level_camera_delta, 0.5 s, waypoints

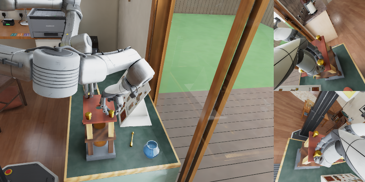R -57 579 668, 0 100 -1, -97 0 24, 18, tips 16 32 134, 26 67 136, 7 67 135, -11 44 62. L -182 579 788, 0 100 1, -44 0 90, 18, tips 16 -32 134, 26 -67 135, 7 -67 135, -11 -45 62. Base. Camera 866, 5 57 82, 100 -9 0

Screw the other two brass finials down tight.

R500502498501578500485t502524491i498488496m500490496r500502498 L502502500500576501485t502476492i498512496m499511495r500499498 B500500500
